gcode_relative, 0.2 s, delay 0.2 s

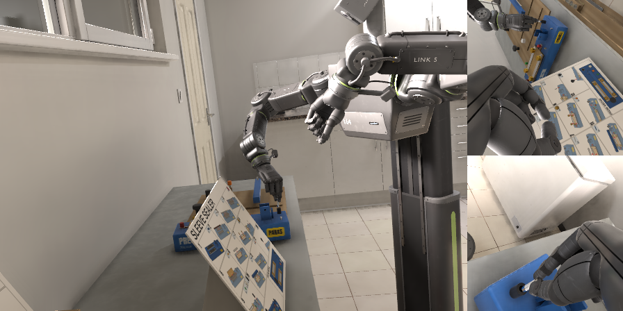R 329 -197 116, -2 3 -100, 0 100 3, 0, tips 12 32 105, 14 46 106, 5 37 55, -8 35 49, -18 34 45. L 471 269 368, 57 -2 -82, 34 92 21, 0, tips 15 -31 91, 16 -48 92, 6 -37 62, -8 -34 56, -18 -33 50. Base. Camera 1009 1031 535, -40 -90 -18, -90 42 -13

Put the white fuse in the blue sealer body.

T1 G91 G1 X0.1 Y-0.5 Z-2.0
